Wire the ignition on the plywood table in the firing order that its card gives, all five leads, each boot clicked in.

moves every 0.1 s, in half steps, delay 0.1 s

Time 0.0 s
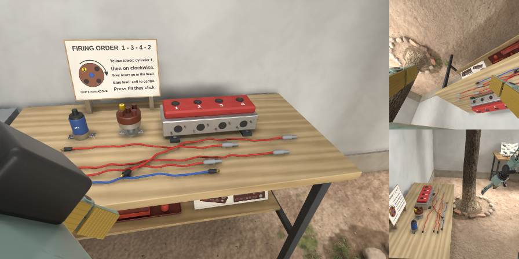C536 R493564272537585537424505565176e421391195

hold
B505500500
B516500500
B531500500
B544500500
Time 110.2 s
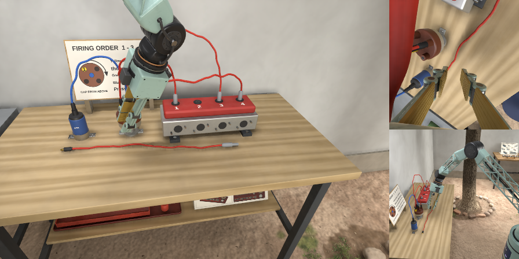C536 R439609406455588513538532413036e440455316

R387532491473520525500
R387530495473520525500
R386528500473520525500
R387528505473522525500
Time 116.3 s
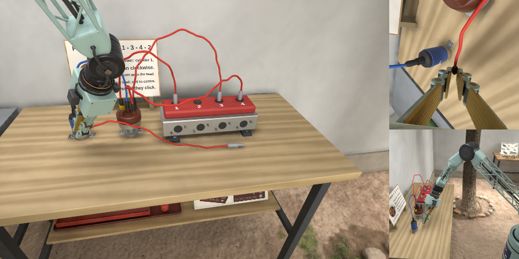C536 R406617409454584528558552437014e423451320

R532480507526484479500
R533480508526484479500
R533480508526482479500
R535476509526482479500
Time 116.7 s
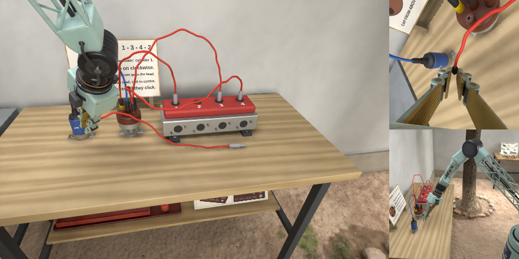C536 R412614411461584538571554454014e423445315

R536476510525484478500
R537476513526484476500
R536476515526482476500
R535474517524482475500
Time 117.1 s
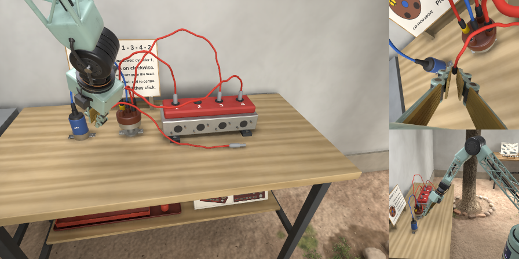C536 R420608413469581549584548474014e424441311

R535474517524482475500
R535472517524482475500
R536470518523482477500
R534472518521482476500
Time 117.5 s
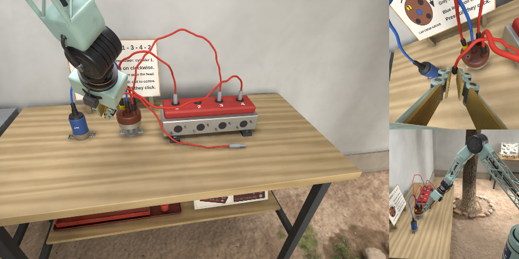C536 R427603417475577559593535494014e426438308

R532474517520480475500
R529476518521480473500
R525480520518480474500
R519490522516482477500
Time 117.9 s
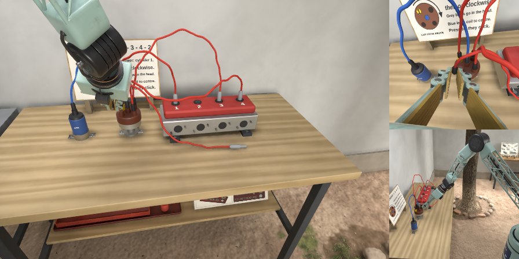C536 R434598421479573566598517512014e427437306

R511502522512486482500
R502518526
R496524527
R496518519501500498500
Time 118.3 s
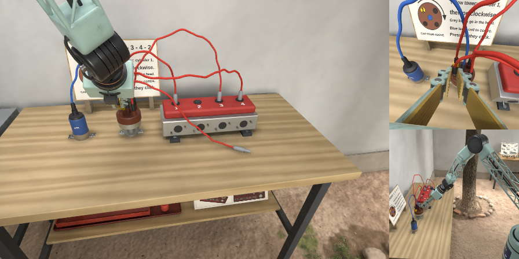C536 R434600426480571568598509519014e428441309

hold
hold
hold
hold
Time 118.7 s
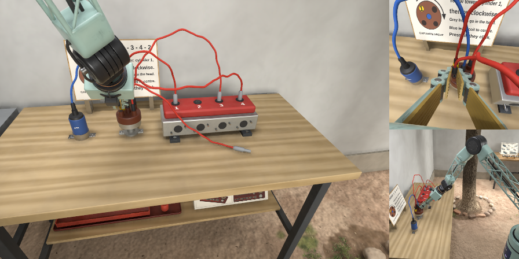C536 R434601427481571568598508520014e428442310

hold
hold
hold
R499506502502502494500
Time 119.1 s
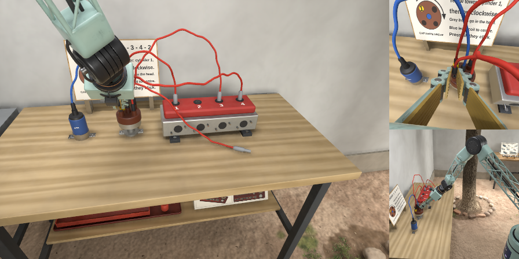C536 R434601427481571568598508520014e428442310

R497512501502502489500
R497516501503502488500
R501516498502502489500
R501520498
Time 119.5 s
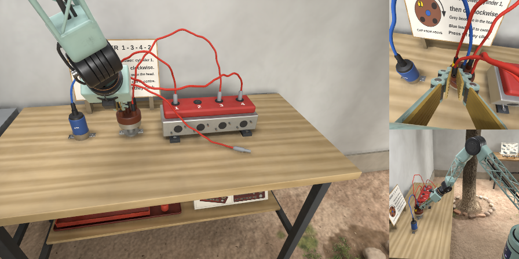C536 R434604427486570570598501519014e425443312

R500524500
R501528503
R501530503
R501528503
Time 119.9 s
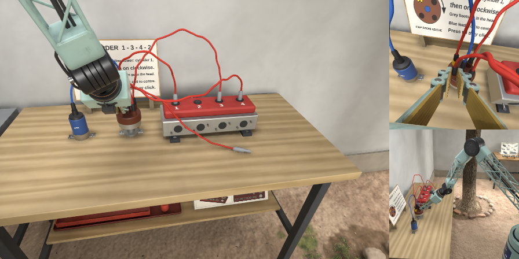C536 R434607427487569571598500518014e426445314

R500518500
R499508502
R500498500
R500496500
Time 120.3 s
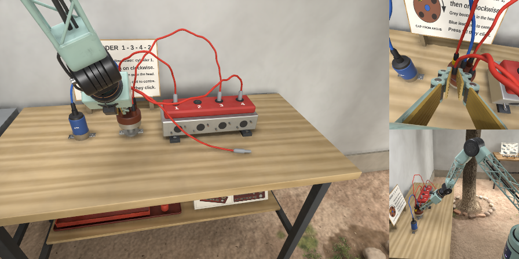C536 R434607427487570570598500519014e426445314

hold
hold
hold
hold
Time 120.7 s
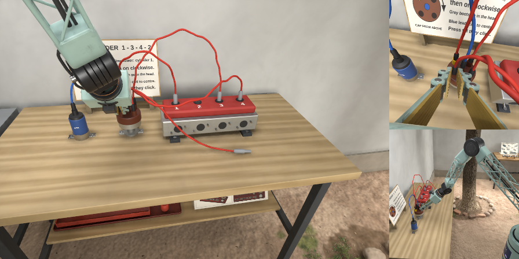C536 R434607427487570570598499518014e425445314

hold
R500496500499498502510
hold
hold
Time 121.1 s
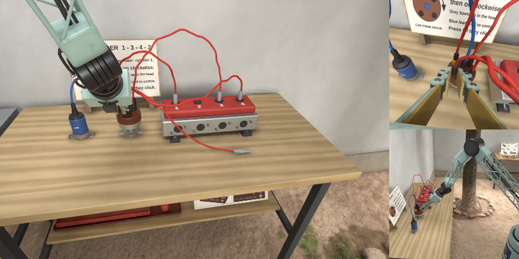C536 R434607427486571569598500519024e426444313

hold
hold
hold
R502482482
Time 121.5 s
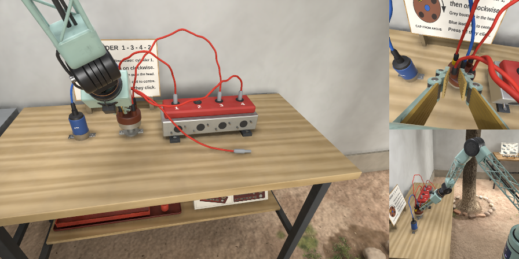C536 R434607427487570570598500519024e426444313

R504464462498498499500
R499460438493492500500
R490478426484486499500
R497496416479478495500
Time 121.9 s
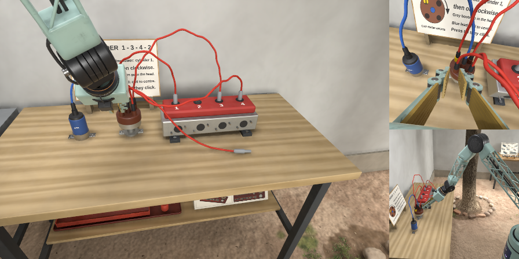C536 R434600415484574566597500523024e426436305

R510506407478474490505
R533516406479470488500
R549518407480470486508
R569520414481470482500
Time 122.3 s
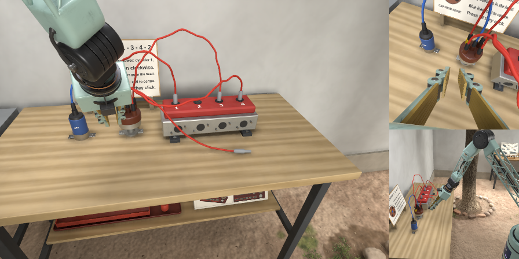C536 R439602396480583553591495542024e431430297

R579522423482470480511
R590522436483470479500
R596522445484472477508
R601522455485474475500
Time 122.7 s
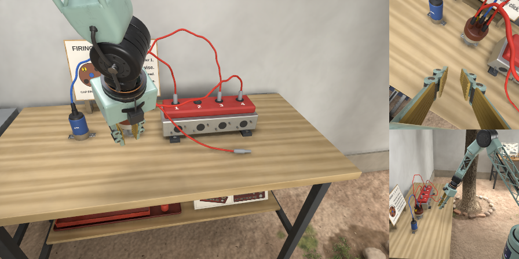C536 R460606381484590539577486563037e440431293

R607520464486474474500
R606520476488474472500
R605518485489474470503
R605518495489474470500
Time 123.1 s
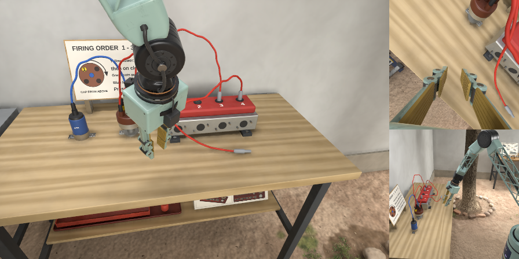C536 R479609377491594532562480576040e447434292

R605516502490474469500
R599514512488476468500
R594514518489476466500
R591516526491476467500
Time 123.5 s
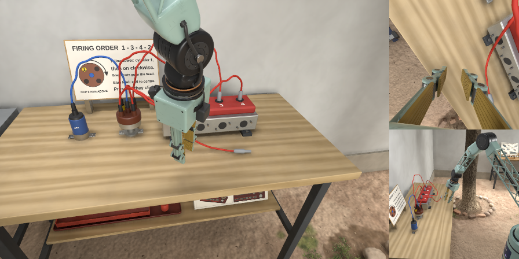C536 R499613379504597524541476588040e452440296

R587514528492478466500
R581512534492478466500
R575510539492478466500
R571510541492476466500
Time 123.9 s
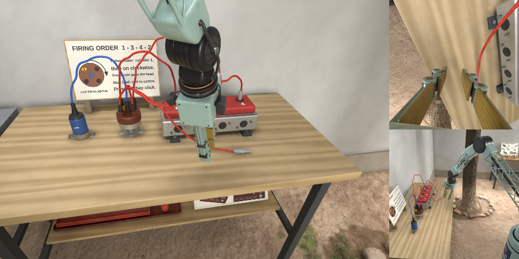C536 R516615385520596520520476595040e454447301

R566510545493476464500
R562510545493478464500
R556508546493478464500
R550506547493478464500
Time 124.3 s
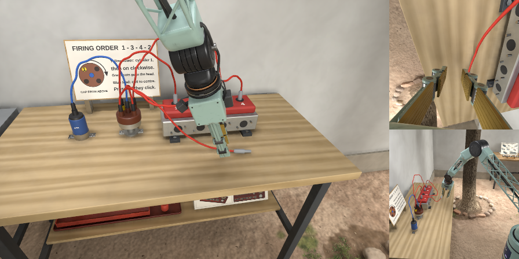C536 R528617394536591520498480598040e454455308

R545506548493478464500
R540506547493478464500
R536506544492478466500
R529506542494478467500
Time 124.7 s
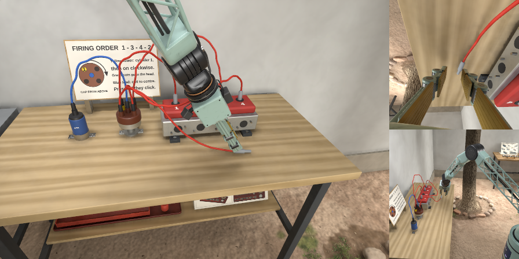C536 R537619403554582522476490597040e452463315

R527506542495478465500
R522508539496482471500
R515508535497486476500
R508504520499492484500
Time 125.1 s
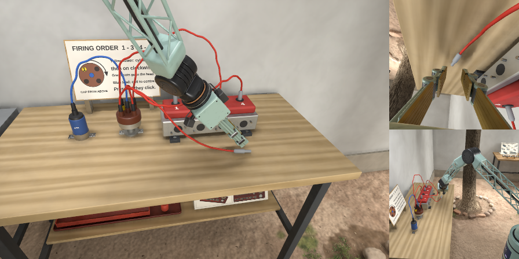C536 R541621409563573525464499593040e451470320

R502502511
hold
R502502501
hold
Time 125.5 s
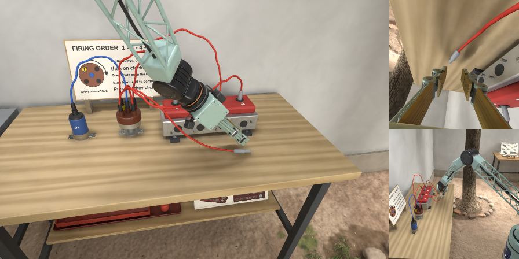C536 R541621411565571526463500593040e450471321

hold
R500520500
R502540501
R502554501
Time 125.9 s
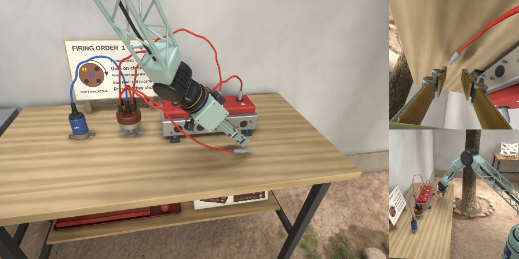C536 R541625411565571526463500593040e451474323

R502550501
R499540502
R501532503
R500516500
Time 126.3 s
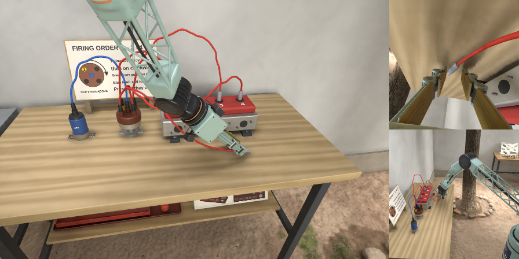C536 R541634411566571526463500593040e452481325

hold
hold
R500498500500500500460
R500500500
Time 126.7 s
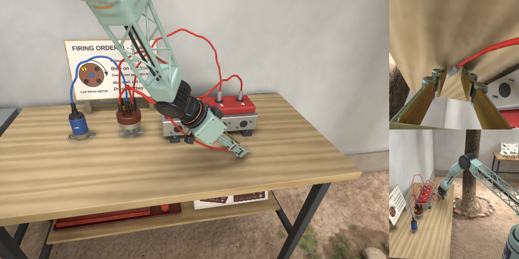C536 R542635411566571526463500593040e452481326

hold
hold
hold
hold
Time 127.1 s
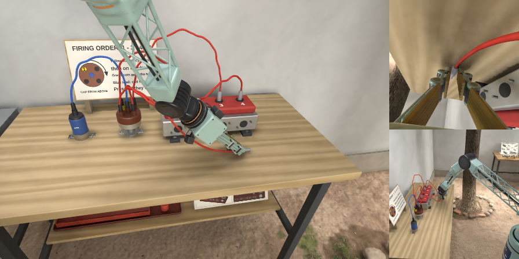C536 R542635411566571526463500593016e452481326

hold
hold
hold
hold
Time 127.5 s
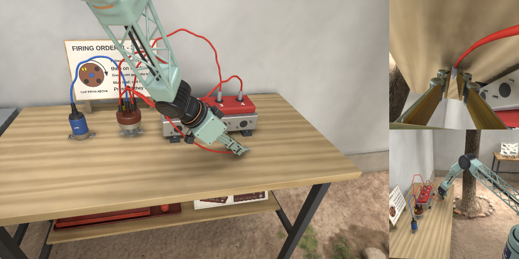C536 R542635411566571526463500593016e452481326

hold
hold
R500480500
R500460500502500501500
R500456500507508507500
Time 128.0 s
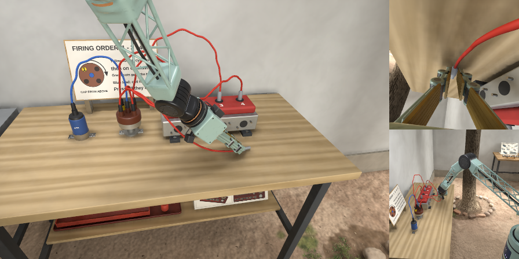C536 R541631411566570527463499593016e452478324

R503468502511516515500
R505476506515522520500
R502474511519524522500
R499472512519524522500
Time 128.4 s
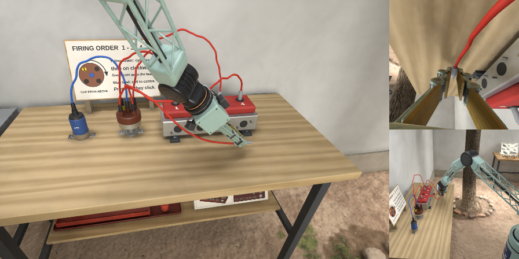C536 R542625412560576525478485596016e453473321

R498466513519522522500
R498460511519522525500
R498456511521522526500
R494452508521520526500
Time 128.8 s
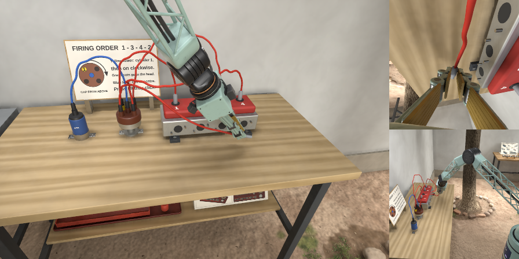C536 R542617415552581527499470595016e454468317

R492448509519520525500
R487446508518520527500
R485446507517520528500
R485446504519520530500
